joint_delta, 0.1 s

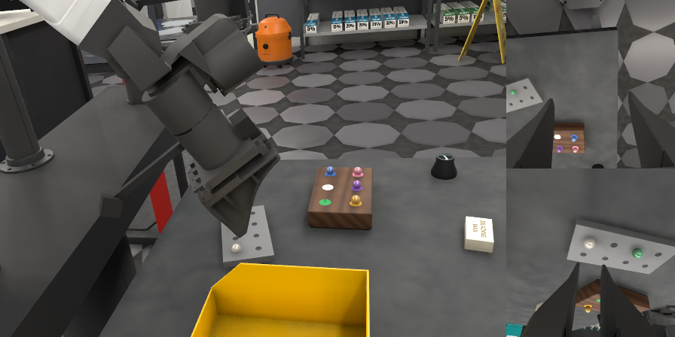R joints 21 0 138 14 89 -1, 344 -188 48, 44 19 -88, -38 92 1, 22. L joints 46 16 88 72 91 43, 269 44 167, 6 -4 -100, 5 100 -3, 75. Camera 452 -651 363, -15 88 -45, 99 11 -10

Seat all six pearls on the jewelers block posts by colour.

R498500518488501500500
